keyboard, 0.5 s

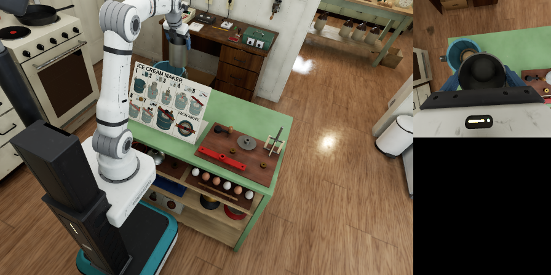R -70 591 1160, 15 93 33, 91 0 -42, 94. Base. Camera 1751, 8 73 68, 99 -11 0

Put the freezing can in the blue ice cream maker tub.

> a57 f59 w79 i1 q10 x10
